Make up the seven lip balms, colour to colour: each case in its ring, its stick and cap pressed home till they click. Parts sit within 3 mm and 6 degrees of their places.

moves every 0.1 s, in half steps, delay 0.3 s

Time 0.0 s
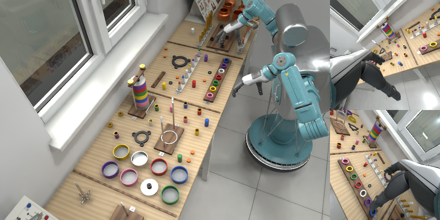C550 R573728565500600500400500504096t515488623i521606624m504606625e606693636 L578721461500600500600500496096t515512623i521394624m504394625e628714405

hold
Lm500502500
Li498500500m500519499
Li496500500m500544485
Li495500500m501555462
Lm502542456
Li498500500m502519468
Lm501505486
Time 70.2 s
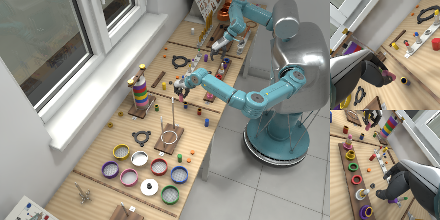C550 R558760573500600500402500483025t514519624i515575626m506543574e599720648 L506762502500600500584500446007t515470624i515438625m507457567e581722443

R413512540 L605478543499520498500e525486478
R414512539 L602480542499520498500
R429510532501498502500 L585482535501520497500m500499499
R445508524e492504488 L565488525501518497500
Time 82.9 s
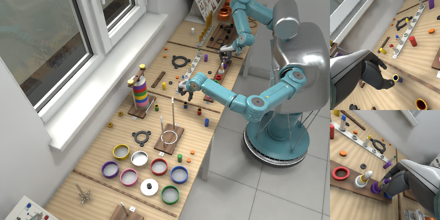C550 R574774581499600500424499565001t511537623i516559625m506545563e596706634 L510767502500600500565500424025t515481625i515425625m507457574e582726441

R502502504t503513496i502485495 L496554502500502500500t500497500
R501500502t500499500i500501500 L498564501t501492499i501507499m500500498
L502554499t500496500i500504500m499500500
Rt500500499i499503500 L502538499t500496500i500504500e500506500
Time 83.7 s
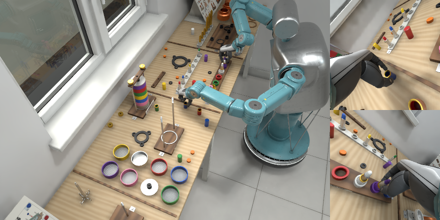C550 R575774581500600500424501564005t509534623i516561625m506545563e596706635 L510781502500600500564500423015t515474624i516431625m506457574e581731441

Rt504490501i500508500m500498507 Lt500496500i500504500
Rt502496501m500498507 Lt500498500i500502500
Ri500499500 Lt501495499i501505499
R500496500t501500500m500500503 L500498500t501489497i501510497m500500497
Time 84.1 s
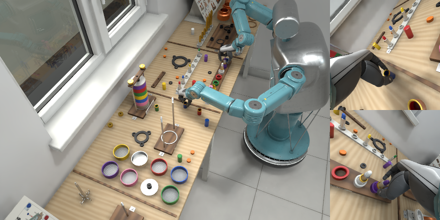C550 R575774581500600500424501564023t513521624i515574625m506545567e596706635 L510782502500600500564500423010t515470625i515434625m506456574e582731441

R500480500500506500500e512470492 L500482500502500499500t501485495i502515495
R499460503500512500500e521450489 L503462505502502499500m500500497
R496440506500516500500e526450494 L511442521500504500500t501485495i502515495m500500497
R492430520500516500500 L520434544500504500500m500500497
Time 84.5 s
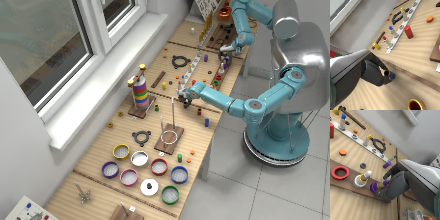C550 R575773581501600499424501565025t515519624i515574625m506544573e596706635 L510781502500600500564500423008t515468624i516436625m506456572e582731441

R479448551500516500500 L530442568500504500500m500500497
R465474581500516500500 L538454584m500500497
R457494596500516500500 L543466593499504498500
R458502598500514500500 L544474596m500500497e481470537
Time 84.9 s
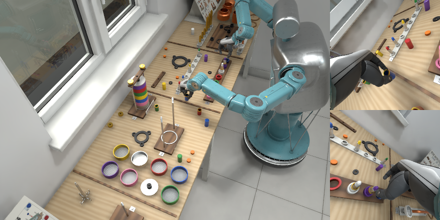C550 R573760584500600499432501573025t515519624i515574625m506544574e602696635 L513769509500600501562500422007t515468624i515436625m506456569e581726442

R458504598503514501500e533516555 L546480595502504499500
R458504598503516501500 L549482596m500500497
R457502596501516502500 L554484594500504500500
R457504596500516500500 L556486593500504500500
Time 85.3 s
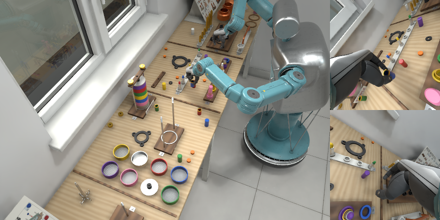C550 R565759604501600499440501580025t515519624i515574625m506544574e608699649 L522762528501600500560500420007t515468624i515436625m506456565e577721449

R458504598500516500500 L559484589500504500500
R458502598501516502500 L564484586502504499500e487472554
R458502598501516502500 L568484585502504499500e491468556
R457502596503516501500 L570484581500504500500e493468557
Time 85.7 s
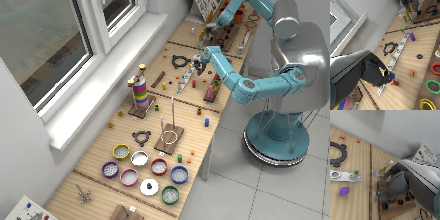C550 R556759625501600499450501587025t515519624i515574625m506544574e614703658 L534759548501600500558500419007t515468624i515436625m506456563e573716459

R457504596503514501500e505512509 L573484577500504500500e497470560
R457502596501514502500 L577484575502504499500
R457500596501516502500 L581486571502504499500
R457504596501516502500 L581492571500504500500
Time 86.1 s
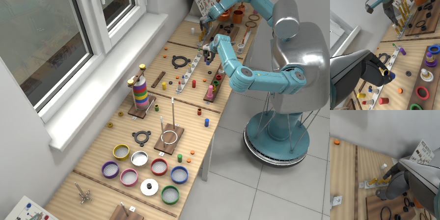C550 R547760646501600500461501592025t515519624i515574625m506544574e617708663 L548755566501600500556500417007t515468624i515436625m506456563e571709471

R457508596501516502500 L580502569500504500500
R459512592501516502500 L579516567500504500500e510478573
R467522571501514502500 L571542560500504500500e507494571
R476528546503514501500 L558562549502504499500e500514561
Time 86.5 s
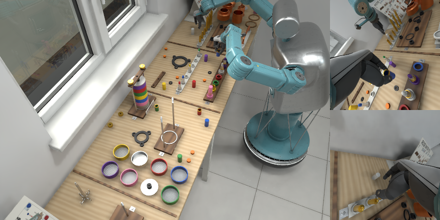C550 R538761667500600499472501596025t515519624i515574625m506544574e616711663 L565753581501600500554500416007t515468624i515436625m506456563e571704485

R487522522 L536568531502504499500e493524544
L516560514500504500500
L506536504
hold
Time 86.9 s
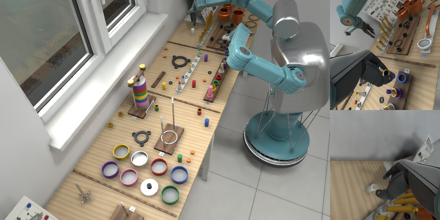C550 R532766681501600500482500598025t515519624i515574625m506544574e610715660 L579763593501600500551500414007t515468624i515436625m506456563e572703500

hold
hold
L500512500
L502524499
